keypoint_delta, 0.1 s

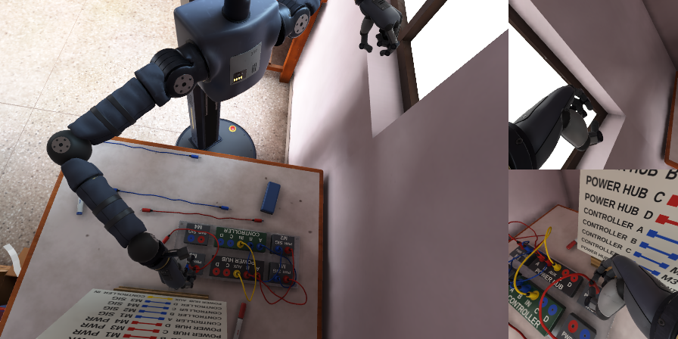R -46 917 12, 49 82 28, 11 27 -96, 2, tips 19 34 106, 19 58 108, 7 45 62, -10 43 55, -22 42 50. L 411 507 545, 31 87 -39, -54 50 67, 12, tips 17 -28 106, 17 -66 108, 6 -43 74, -10 -40 66, -21 -39 60. Base. Camera 1044, 15 92 36, 99 -16 0

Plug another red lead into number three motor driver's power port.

R493523509524493479526485487t502518489i503485491m500500500r500499500l500500500 L500500500498502503503498497t500500500i500500500m500500500r500500500l500500501 B500500500
